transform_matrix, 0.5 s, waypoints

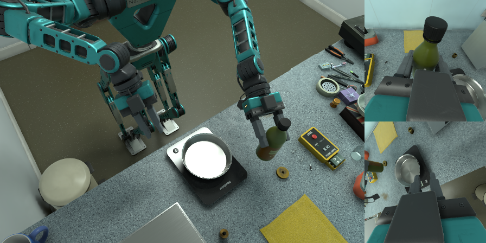R 582 -275 170, 64 8 -76, -27 -90 -33, 24. L 784 -21 159, 89 -29 -36, -31 -95 0, 53. Camera 911 -454 782, -42 35 -84, 58 81 5
right matrix: 0.717 -0.274 0.641 0.582 -0.420 -0.904 0.083 -0.275 0.556 -0.329 -0.763 0.170; gripper: 0.024
left matrix: 0.339 -0.311 0.888 0.784 -0.111 -0.950 -0.291 -0.021 0.934 0.000 -0.356 0.159; gripper: 0.053

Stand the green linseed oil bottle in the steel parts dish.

right matrix: 0.717 -0.274 0.641 0.582 -0.420 -0.904 0.083 -0.275 0.557 -0.329 -0.763 0.170
left matrix: 0.316 -0.469 0.825 0.708 -0.167 -0.883 -0.438 -0.136 0.934 0.001 -0.358 0.167; gripper: 0.044
